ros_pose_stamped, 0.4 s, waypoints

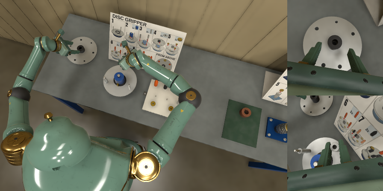R 575 -50 1030, 33 50 -80, 82 -57 -1, 19. L 660 270 935, 43 -41 -81, -70 -71 -2, 65. Base. Camera 106 -219 2007, 28 3 -96, 13 -99 1
right_pose: {position: {x: 0.5753, y: -0.0497, z: 1.0300}, orientation: {x: -0.840, y: -0.440, z: -0.280, w: 0.153}}
right_gripper: {position: 0.0186}
left_pose: {position: {x: 0.6604, y: 0.2704, z: 0.9347}, orientation: {x: 0.878, y: -0.364, z: 0.290, w: 0.111}}
left_gripper: {position: 0.0650}
base: {forward: 0.0000, left: 0.0000, turn_left: 0.000}

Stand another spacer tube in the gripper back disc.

right_pose: {position: {x: 0.5749, y: -0.0500, z: 0.9790}, orientation: {x: -0.837, y: -0.441, z: -0.283, w: 0.154}}
right_gripper: {position: 0.0094}
left_pose: {position: {x: 0.6609, y: 0.2703, z: 0.9348}, orientation: {x: 0.879, y: -0.362, z: 0.288, w: 0.114}}
base: {forward: 0.0002, left: 0.0006, turn_left: 0.000}
